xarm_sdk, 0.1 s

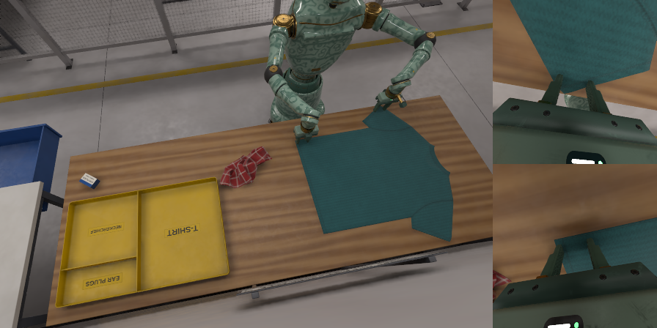R 677 -234 18, 1 1 -100, -2 100 1, 45. L 553 244 15, -1 -1 -100, 1 -100 1, 45. Base. Camera 1278 -608 1137, -42 5 -91, 17 99 -3
right.set_servo_cartesian([677.4, -234.2, 18.0, 179.6, 0.8, -179.1])
right.set_gripper_position(347)
left.set_servo_cartesian([552.6, 244.0, 15.2, 179.4, 0.3, 0.7])
left.set_gripper_position(348)
base.move(0.0, 0.0, 0.0)

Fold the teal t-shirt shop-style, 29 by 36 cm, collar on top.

right.set_servo_cartesian([675.9, -234.7, 13.8, 179.6, 0.8, -179.1])
left.set_servo_cartesian([553.7, 244.1, 11.7, 179.4, 0.3, 0.7])
base.move(-0.1, 0.0, 0.0)
